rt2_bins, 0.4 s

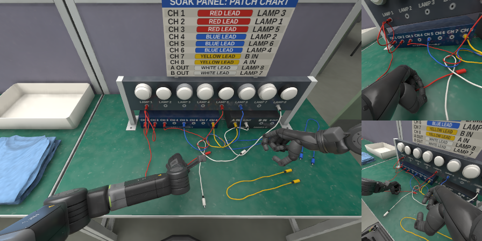R 345 -276 1028, -20 47 -86, 95 31 -5, 13, tips 17 27 106, 17 67 108, 6 43 74, -10 40 66, -21 39 60. L 430 -22 796, 21 -36 -91, -86 -50 0, 0, tips 18 -38 107, 19 -52 108, 7 -43 74, -10 -40 66, -22 -39 60. Base. Head 0 47. Camera 69 -2 1486, 68 0 -73, 0 -100 0

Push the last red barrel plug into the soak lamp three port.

0 128 128 128 128 128 128 220 128 128 128 128 128 128 128 128 128 128 128 128 128 128 128 128 128 131 128 128 128 255 130 115 118 131 139 118 128 128 124 128 128 125 129 128 125 128 128 128 128 128
